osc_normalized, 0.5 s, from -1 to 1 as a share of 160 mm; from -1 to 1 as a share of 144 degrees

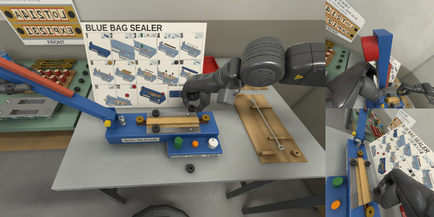R 452 -124 102, 0 0 -100, 68 74 0, 9, tips 15 29 124, 15 63 125, 7 45 63, -10 43 56, -22 41 51. L 433 270 242, -3 -99 -17, -100 3 0, 16, tips 15 -25 124, 15 -66 126, 6 -45 62, -10 -43 55, -22 -41 51. Base. Head -4 40. Camera 167 -4 445, 63 -6 -77, -7 -100 1

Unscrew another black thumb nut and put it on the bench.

[0.111, -0.600, -0.121, 0.002, -0.001, -0.101, 1.00, 0.000, 0.000, 0.000, 0.000, 0.000, 0.000, 0.000, 0.000, 0.000, 0.000, 0.000, 0.000, 0.000, 0.000, 0.000, -0.004, -0.006, 0.004, 0.000, 0.000, 0.000, 0.98, 0.000, 0.000, 0.000, 0.000, 0.000, 0.000, 0.000, 0.000, 0.000, 0.000, 0.000, 0.000, 0.000, 0.000, 0.000, 0.000, 0.000, 0.000, 0.000, 0.000]
